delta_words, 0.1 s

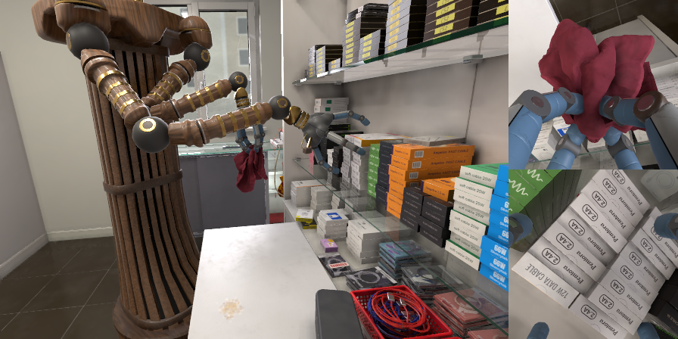R 326 163 920, 86 50 0, 0 0 100, 169, tips 0 -94 179, 94 0 179, 0 94 179, -94 0 179. L -11 191 1126, 19 98 -9, -51 17 85, 16, tips 0 18 179, 22 -1 180, 1 -17 180, -19 3 179. Camera 1273, -1 24 97, 100 4 0

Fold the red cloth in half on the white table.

R right 15 up 1 tipaway 0 open 1t500500500i500500500m500500500r500500500 L right 0 close 15t500495498i492501496m499510495r507497497
